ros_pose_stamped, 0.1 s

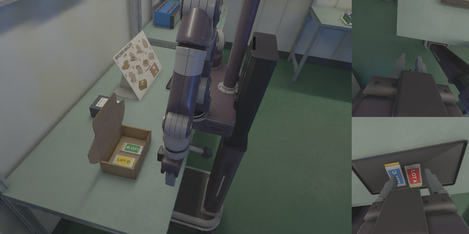R 264 -567 863, 0 1 -100, 0 -100 -1, 75. L 54 452 1067, 0 2 -100, -1 -100 -2, 30. Base. Camera -23 838 1679, 15 -72 -68, -96 -27 6
right_pose: {position: {x: 0.2640, y: -0.5667, z: 0.8628}, orientation: {x: -1.000, y: -0.002, z: 0.001, w: 0.003}}
right_gripper: {position: 0.0751}
left_pose: {position: {x: 0.0540, y: 0.4525, z: 1.0671}, orientation: {x: -1.000, y: 0.004, z: 0.000, w: 0.010}}
left_gripper: {position: 0.0301}
base: {forward: 0.0000, left: 0.0000, turn_left: 0.000}

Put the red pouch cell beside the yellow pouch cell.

right_pose: {position: {x: 0.2529, y: -0.5676, z: 0.8510}, orientation: {x: -1.000, y: -0.002, z: 0.001, w: 0.003}}
right_gripper: {position: 0.0521}
left_pose: {position: {x: 0.0540, y: 0.4523, z: 1.0672}, orientation: {x: -1.000, y: 0.004, z: 0.000, w: 0.011}}
base: {forward: 0.0001, left: -0.0002, turn_left: 0.000}
